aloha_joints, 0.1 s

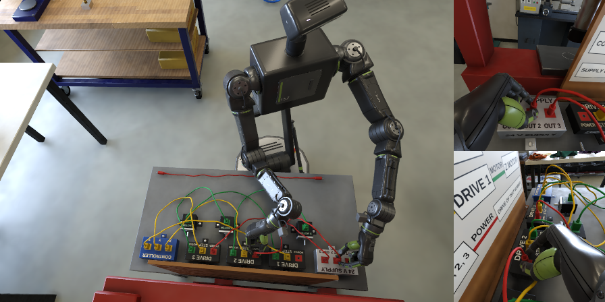R joints 33 -1 -8 84 -47 -100 121, 586 -320 68, 61 -24 -76, -41 -91 -3, 3, tips 16 33 124, 16 57 126, 6 45 63, -10 43 56, -22 42 51. L joints 69 10 -73 45 85 -31 32, 692 -39 80, -2 -67 -74, -100 8 -5, 1, tips 16 -36 124, 16 -59 125, 7 -45 63, -10 -43 56, -22 -42 51. Torso joints 456. Base. Camera 718 -380 1137, -47 6 -88, 26 96 -8
[1.206, 0.173, -1.271, 0.791, 1.478, -0.536, 0.551, 0.01, 0.016, -0.036, 0.124, 0.016, -0.059, 0.125, 0.007, -0.045, 0.063, -0.010, -0.043, 0.056, -0.022, -0.042, 0.051, 0.577, -0.012, -0.136, 1.459, -0.826, -1.738, 2.106, 0.03, 0.016, 0.033, 0.124, 0.016, 0.057, 0.126, 0.006, 0.045, 0.063, -0.010, 0.043, 0.056, -0.022, 0.042, 0.051, 0.456, 0.000, 0.000, 0.000]

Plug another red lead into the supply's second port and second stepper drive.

[1.197, 0.162, -1.263, 0.766, 1.490, -0.535, 0.521, 0.00, 0.016, -0.053, 0.117, 0.019, -0.041, 0.119, 0.007, -0.045, 0.063, -0.011, -0.043, 0.055, -0.022, -0.042, 0.051, 0.576, -0.013, -0.135, 1.443, -0.824, -1.729, 2.115, 0.00, 0.017, 0.049, 0.119, 0.019, 0.041, 0.119, 0.006, 0.045, 0.063, -0.010, 0.044, 0.055, -0.021, 0.041, 0.052, 0.455, 0.000, 0.000, 0.000]
